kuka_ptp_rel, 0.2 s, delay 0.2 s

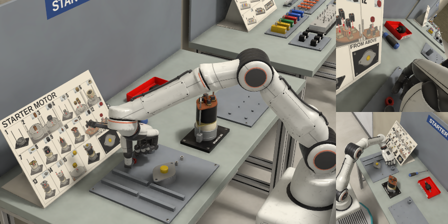R joints -30 34 85 -63 92 94, 638 183 13, 0 0 -100, 21 -98 0, 16, tips 24 40 155, 24 93 156, 9 61 105, -14 57 94, -30 55 85. Torso joints 437. Base. Camera -232 1410 1109, 44 -74 -51, -86 -52 0

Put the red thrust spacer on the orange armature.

PTP_REL {A1 -0.02, A2 0.28, A3 0.05, A4 0.10, A5 -0.34, A6 0.35}
GRIP(16.4)
